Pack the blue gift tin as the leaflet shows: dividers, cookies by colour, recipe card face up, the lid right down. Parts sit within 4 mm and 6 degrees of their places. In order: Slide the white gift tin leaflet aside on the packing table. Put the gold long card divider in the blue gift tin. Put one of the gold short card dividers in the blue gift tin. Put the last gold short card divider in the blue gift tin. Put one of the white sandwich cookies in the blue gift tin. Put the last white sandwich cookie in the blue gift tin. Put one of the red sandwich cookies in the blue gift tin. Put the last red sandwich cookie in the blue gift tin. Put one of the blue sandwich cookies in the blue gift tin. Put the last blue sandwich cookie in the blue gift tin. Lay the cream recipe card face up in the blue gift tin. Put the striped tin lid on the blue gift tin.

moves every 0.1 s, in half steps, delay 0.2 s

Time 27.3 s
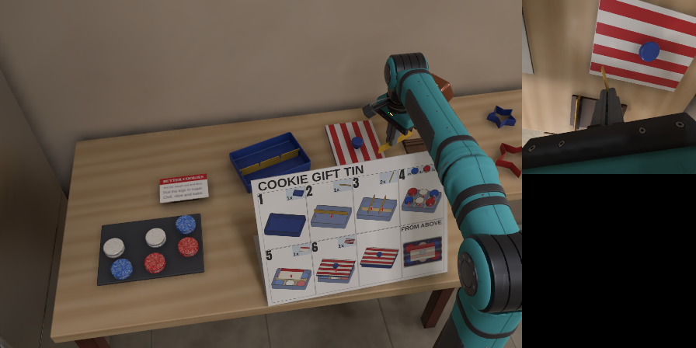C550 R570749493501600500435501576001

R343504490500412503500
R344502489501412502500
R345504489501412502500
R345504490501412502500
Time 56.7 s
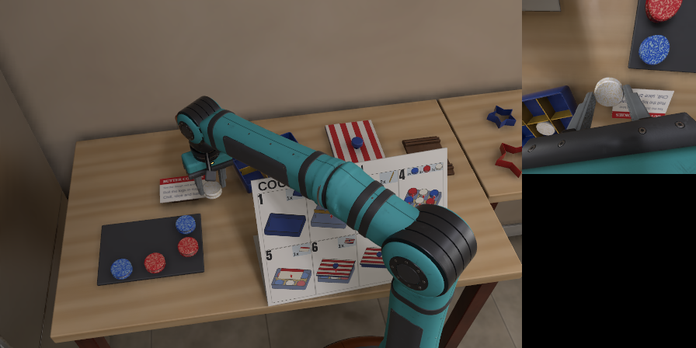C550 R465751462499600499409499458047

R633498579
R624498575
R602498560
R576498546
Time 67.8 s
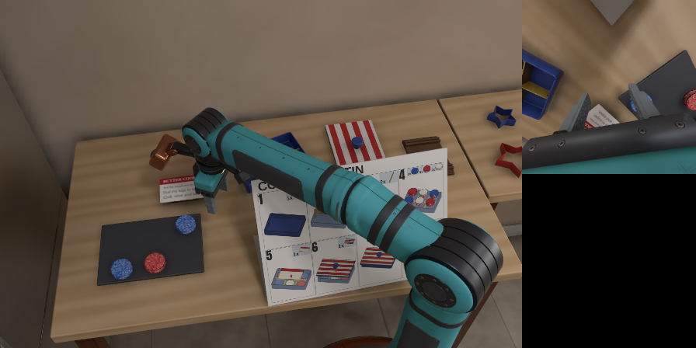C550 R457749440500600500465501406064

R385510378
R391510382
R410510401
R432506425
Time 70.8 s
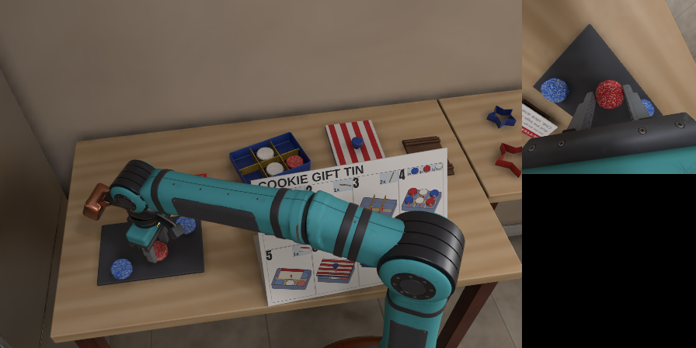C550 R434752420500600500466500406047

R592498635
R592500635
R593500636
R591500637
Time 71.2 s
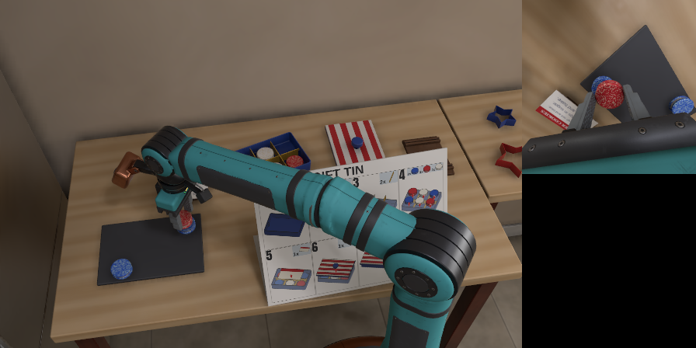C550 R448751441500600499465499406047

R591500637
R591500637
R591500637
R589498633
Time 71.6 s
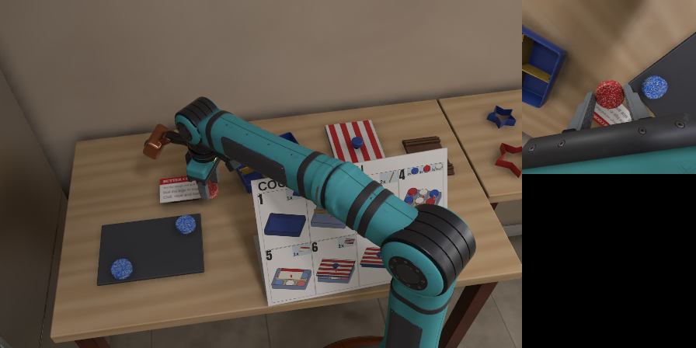C550 R463751463500600499466499406047

R585500626
R570500604
R554498578
R532498546
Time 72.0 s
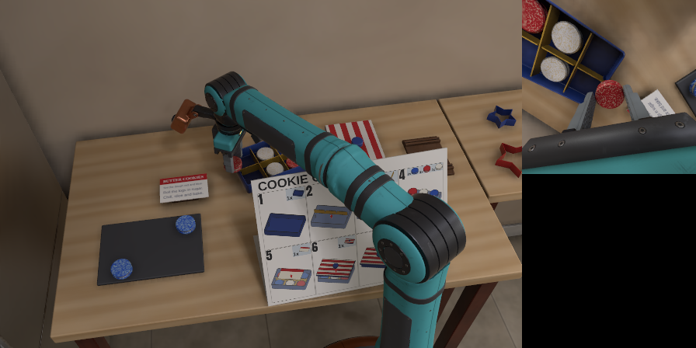C550 R476751484500600499465499406047

hold
hold
hold
hold
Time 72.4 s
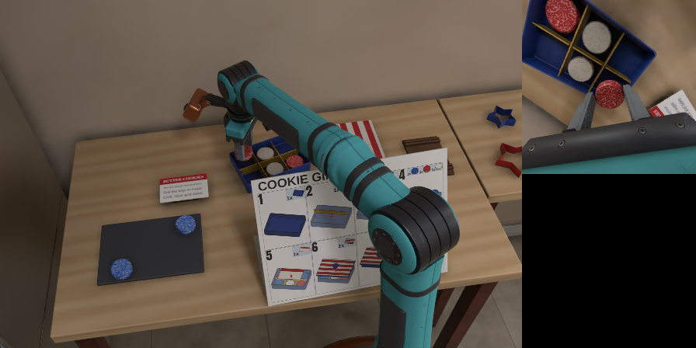C550 R480751490500600500466500406047

R502510499
R504522499
R504530499
R504528499
R501524497
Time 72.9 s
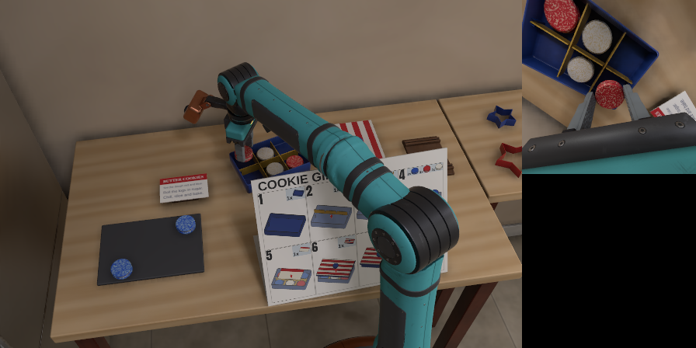C550 R480754490500600500466500406047

R501522497501500502510
R501514497501500502504
hold
R502502499
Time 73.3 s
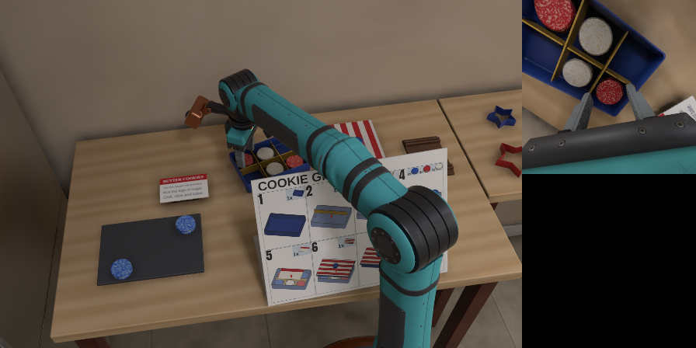C550 R480758490500600500466500406051

hold
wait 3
R500478496
R497458491500506500500
R480446469500526500500
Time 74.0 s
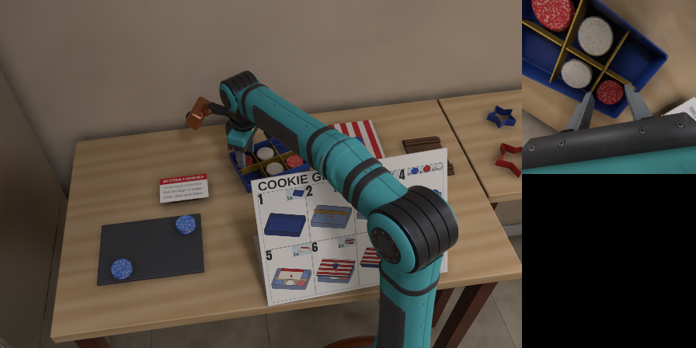C550 R480759490500600500466500406051

R463450446500548500513
R446468421500568500500
R437484406500582500500
R433496401500588500500
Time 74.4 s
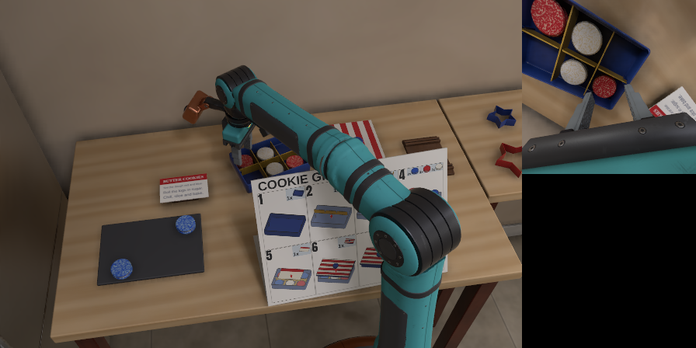C550 R475751483500600500447500415064

R429502400500590500500
R430502400500590500500
R429502398499590502500
R429502397499590502500
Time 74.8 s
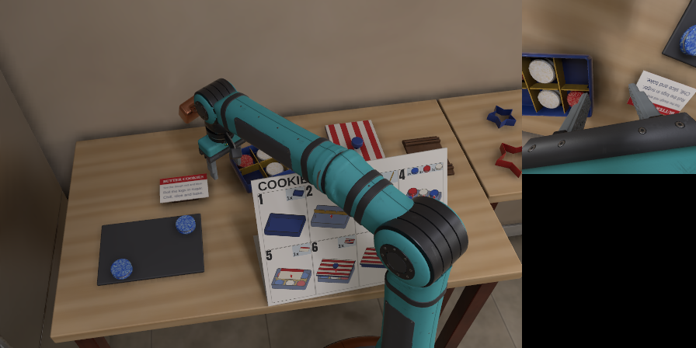C550 R465751470500600500416500446064

R429502398499590502500
R430502402500588500500
R435502407500582500500
R448500422500568500500
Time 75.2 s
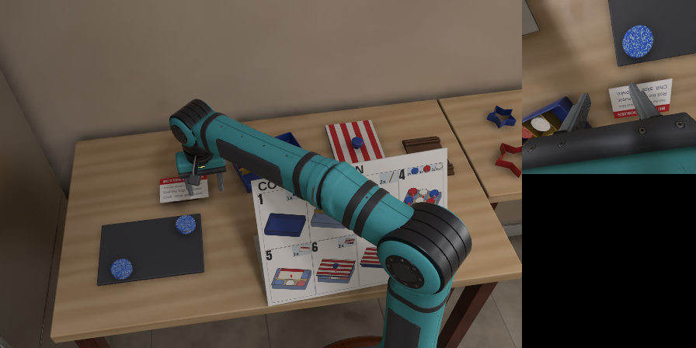C550 R452752452500600500400500500064

R463500442498550500500
R480498466498530500500
hold
hold
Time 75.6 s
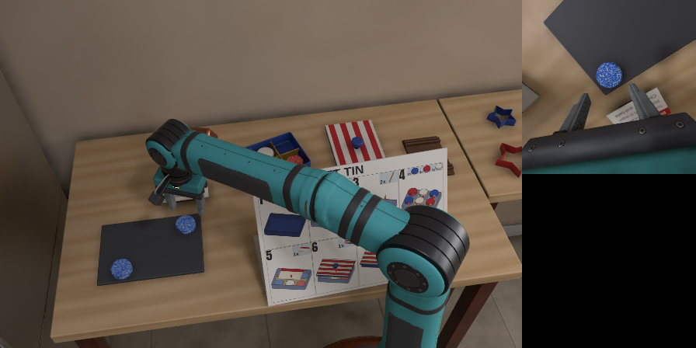C550 R444752441500600500406500533064

hold
hold
R501516497
R501534497
R501546497
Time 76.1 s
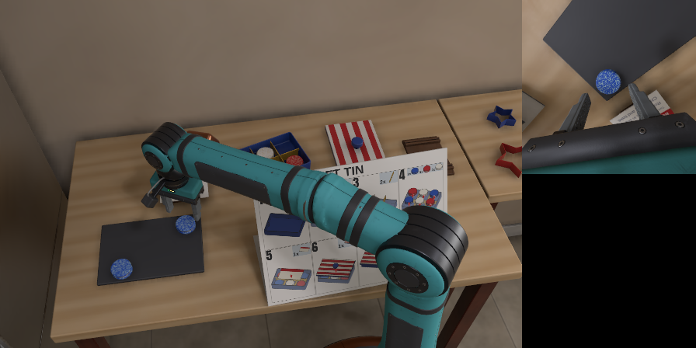C550 R444752440500600500406500535064

R502546499
R502530499
hold
hold
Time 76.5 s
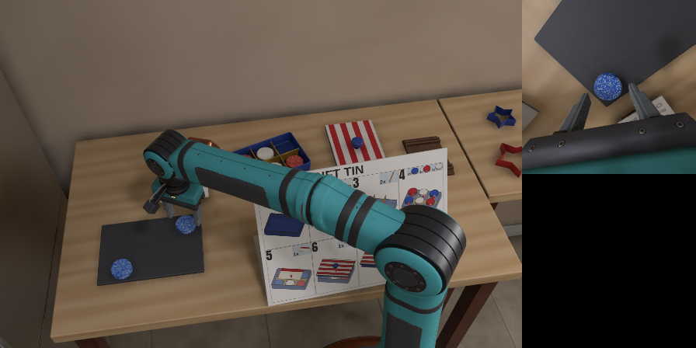C550 R444759440500600500406500534064

R503498497501500502480
hold
hold
hold
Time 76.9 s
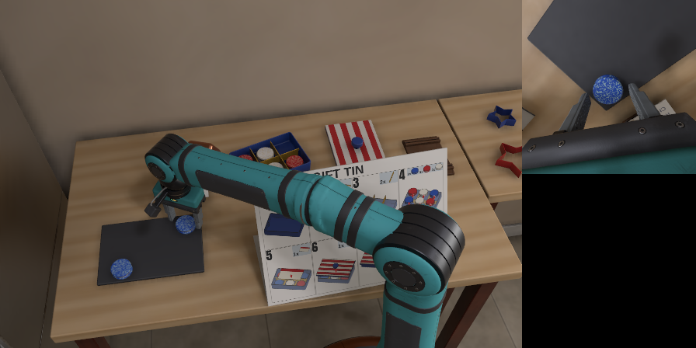C550 R444761440500600500406500534052

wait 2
R502474499
R508452504
R531438527
R562440552
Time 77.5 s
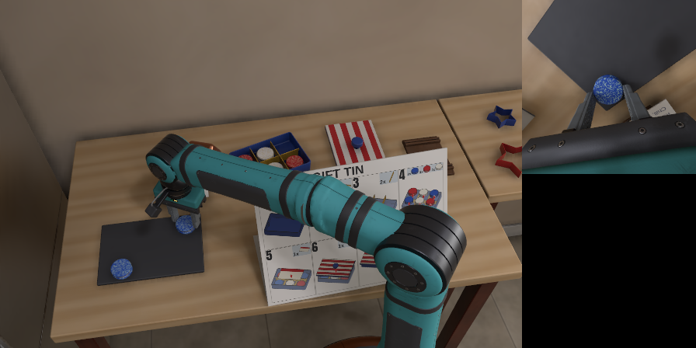C550 R444760440500600500406500534047

R593458581
R614476597
R624492606
R627500609
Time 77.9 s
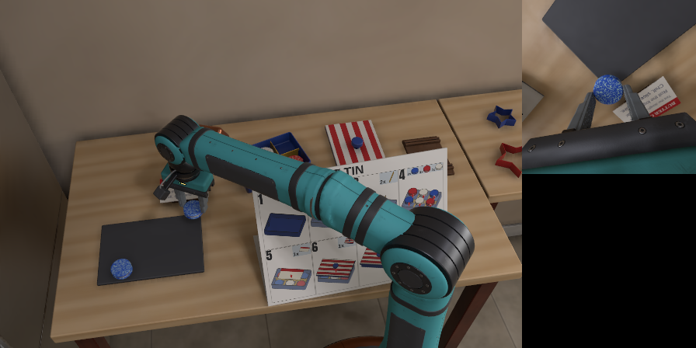C550 R456751451499600499406499534047

R626500607
R622500602
R601498585
R576500564
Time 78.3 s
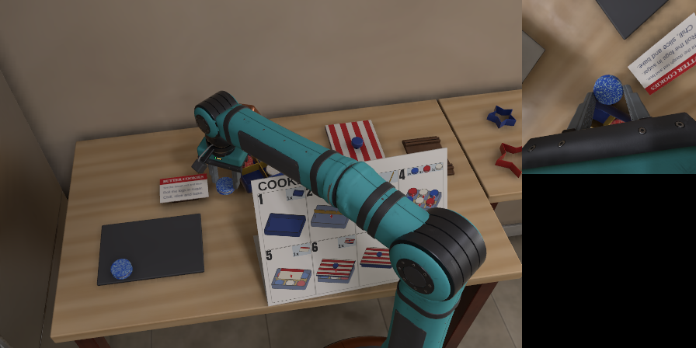C550 R473751467499600499406499534047

R545498537
hold
hold
hold
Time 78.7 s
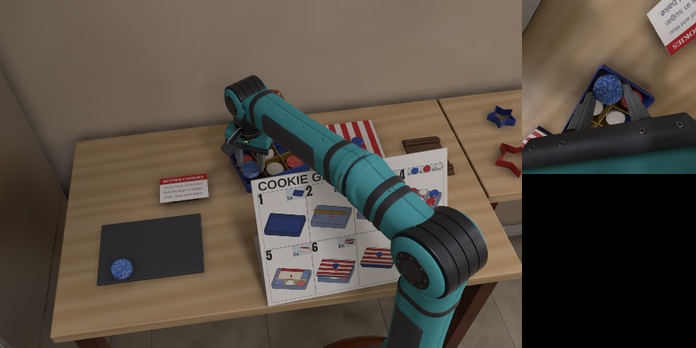C550 R485751477499600500406499534047

hold
R502510499
R502522499
R504530499
R504530499
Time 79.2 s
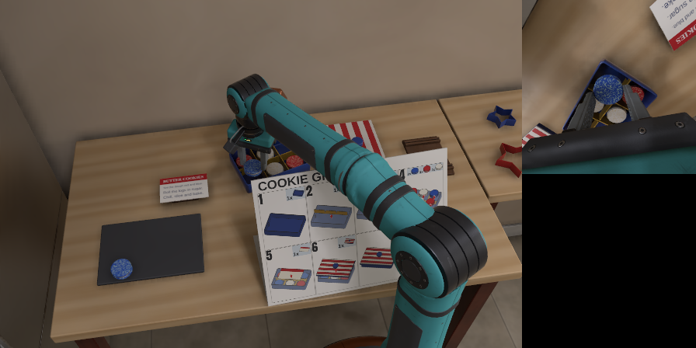C550 R486752478500600500406500534047

R503526497
R501522497500500500510
R501514497500500500504
hold
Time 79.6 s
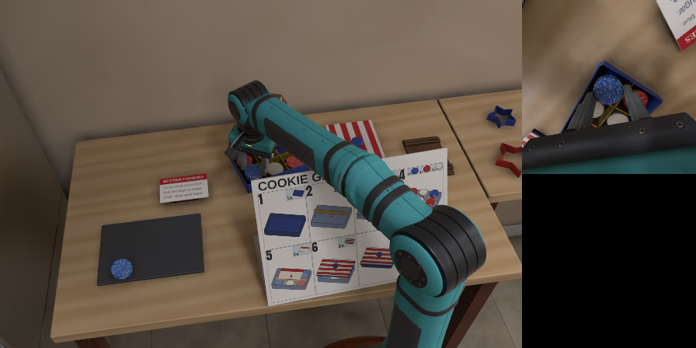C550 R486757478500600500406500534047

hold
hold
hold
hold
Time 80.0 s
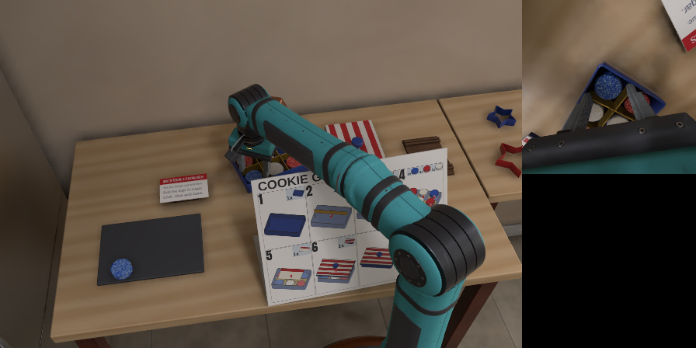C550 R486758478500600500406500534056

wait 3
R499476498500498500500
R495456491500492500500
R473446474500468500500
R454452453500442500513
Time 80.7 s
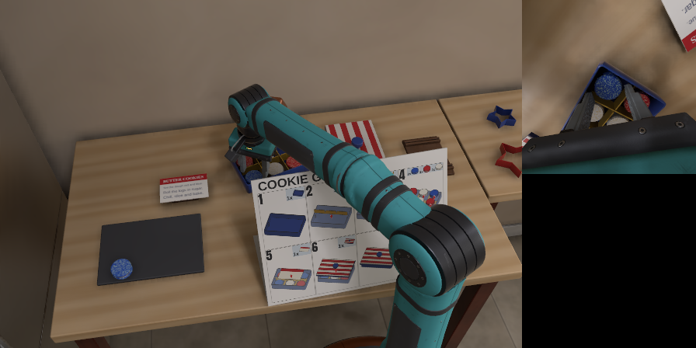C550 R486757478500600500406500534051

R432470435502420499500
R423484427500410500500
R418494423500404500500
R419498421500404502500
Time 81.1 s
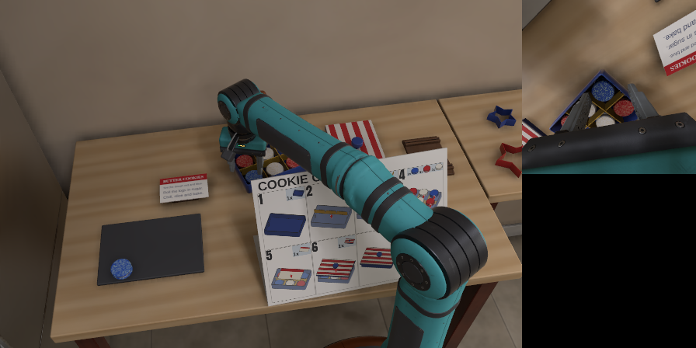C550 R478751470500600500400500503064

R418500421500402502500
R418500421499402502500
R418500421499402502500
R418500421499402502500
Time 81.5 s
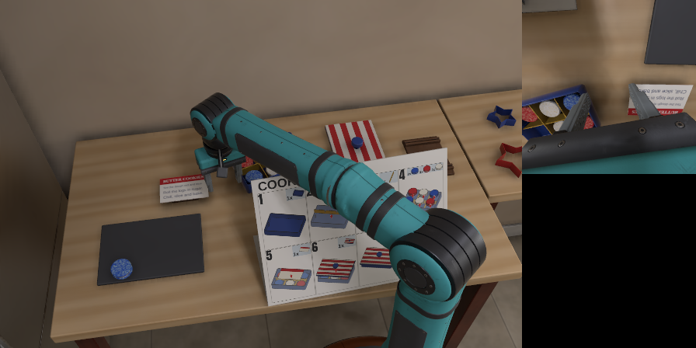C550 R464751458500600501413501451064

R418498421499404501500
R418498422498404501500
R417500422498404501500
R417502421498402501500
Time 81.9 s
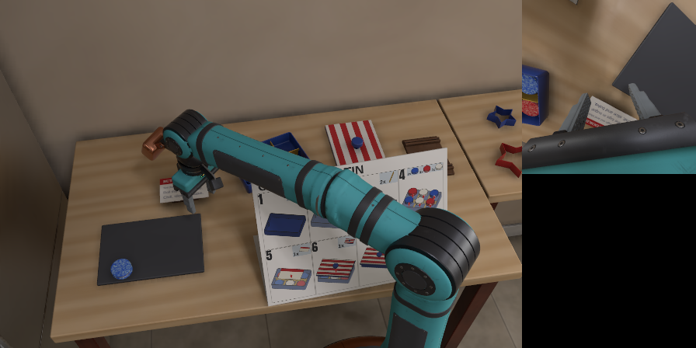C550 R451751446500600501452501412064

R417500421498402501500
R417500422498402502500
R417500421498404502500
R417502423500404502500
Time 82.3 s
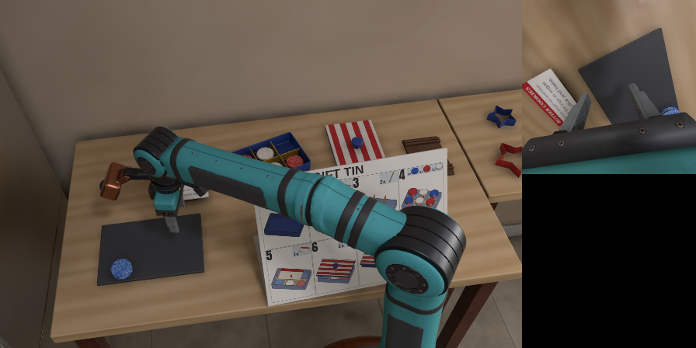C550 R437751433500600500505500400064

R417500422500404500500
R418500422500402500500
R418500422498404499500
R422500425499406502500
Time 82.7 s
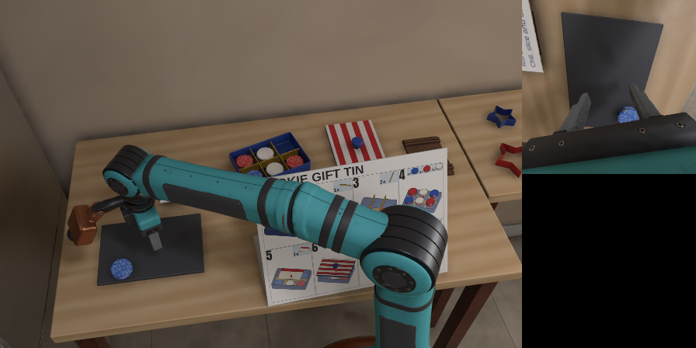C550 R424752421500600501557501418064

R434500436499422501500
R450500452498440501500
R472498470498464501500
hold
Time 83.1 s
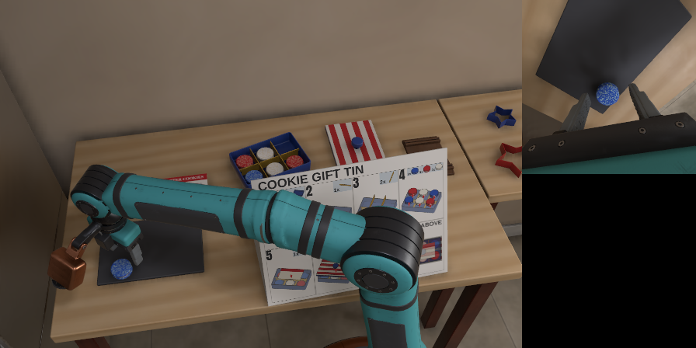C550 R411752410500600501589500455064

hold
R501498497500500500500
hold
hold
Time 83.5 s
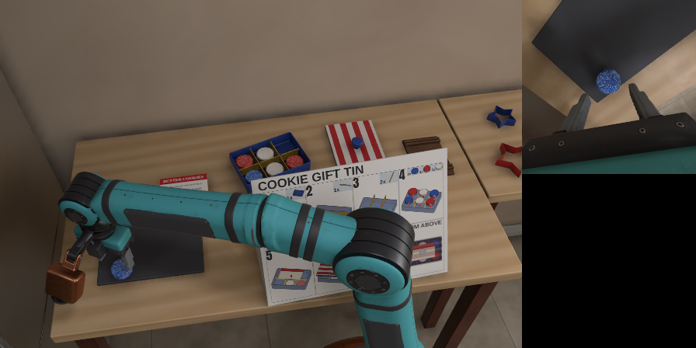C550 R409752407500600500594500466064

R502508499
R502520499
R502532499
R502536499
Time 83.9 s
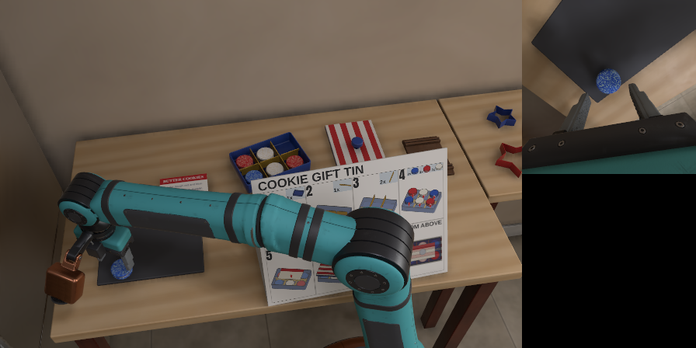C550 R409753407500600500594500466064

R504534499
R501528497
R501518497
hold
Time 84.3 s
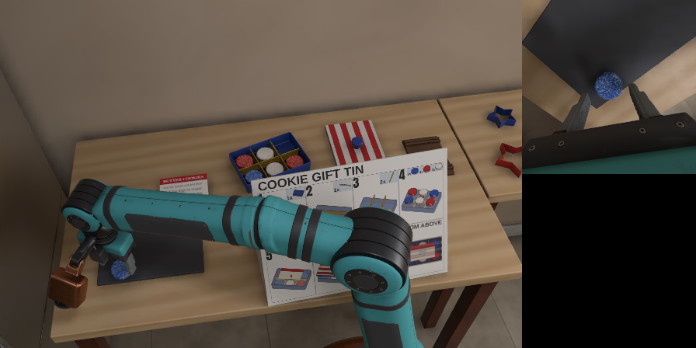C550 R409759407500600500594500466064

hold
R502498499500500500480
hold
hold
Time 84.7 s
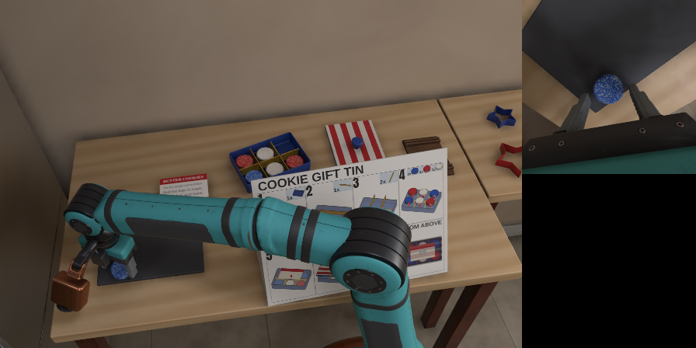C550 R409761407500600500594500466064

hold
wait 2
R503476497
R508454504
R530438525
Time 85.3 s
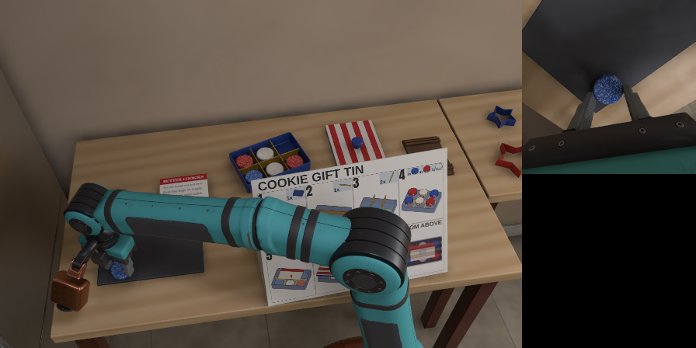C550 R408760407500600500594500466047

R558438553
R589456580
R607474599
R617490610
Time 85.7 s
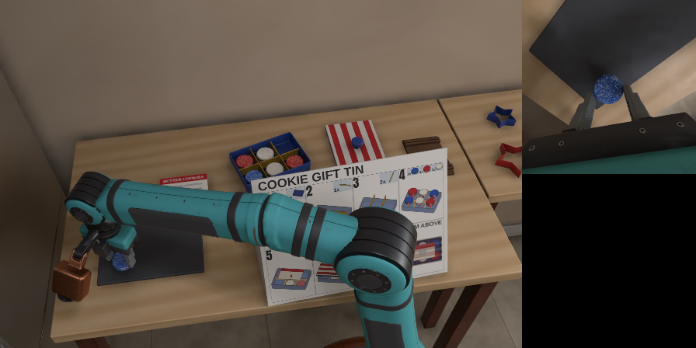C550 R416751414500600500594500466047

R620496613
R623498615
R623498615
R621498615
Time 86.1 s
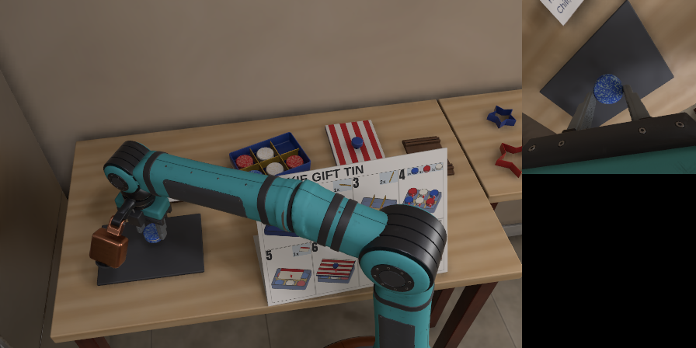C550 R432750430499600499594500466047

R621500615
R621500615
R624498617
R624498617
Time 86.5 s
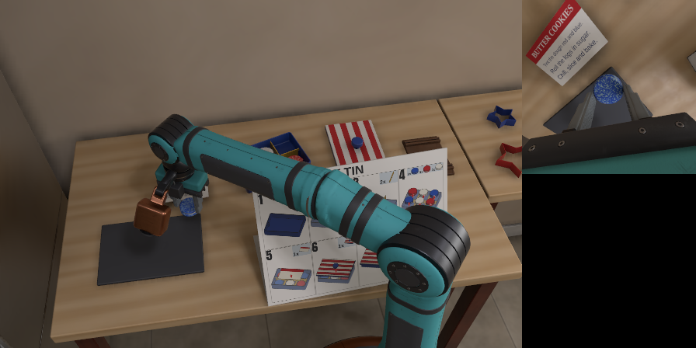C550 R454751451499600499594500466047

R624500617
R624500617
R624500617
R624500617
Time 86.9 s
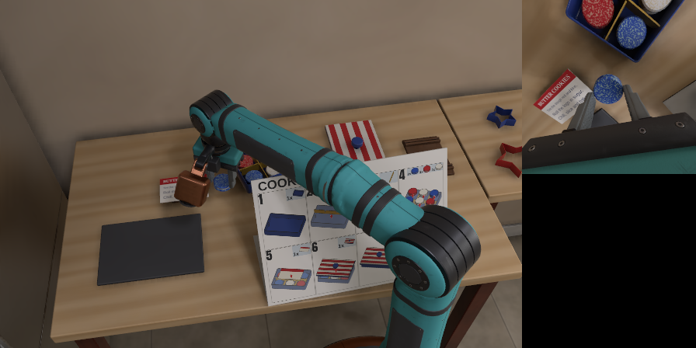C550 R471751468499600499594501466047

R621500615
R620498613
R614498607
R594498589
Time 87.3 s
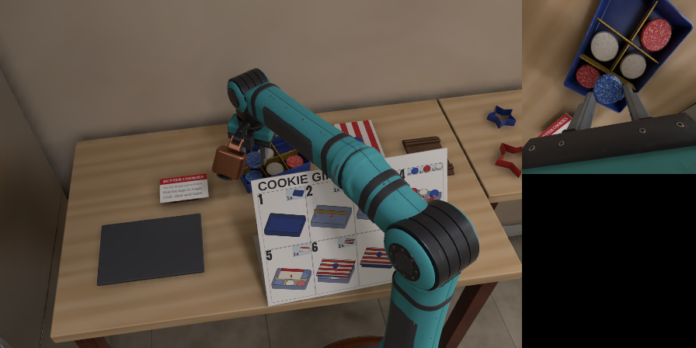C550 R490751487499600499594501466047

R571500566
R542498540
R521498518
hold
